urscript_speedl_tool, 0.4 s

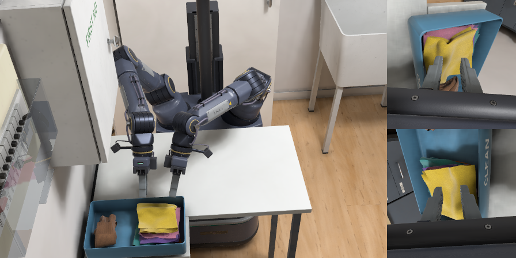R -220 1178 1034, -3 83 -56, -1 56 83, 26. L -125 1179 1033, -23 79 -56, 7 -56 -82, 26. Base. Camera 2169, -3 66 75, 100 5 0

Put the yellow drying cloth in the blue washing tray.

speedl(in_tool([-0.045, 0.077, -0.077, 0.02, 0.01, -0.10]), a=5) # right
rq_move(181) # right
speedl(in_tool([0.086, -0.068, -0.102, -0.01, 0.04, -0.04]), a=5) # left
rq_move(181) # left
set_base([0.000, 0.000, 0.000])
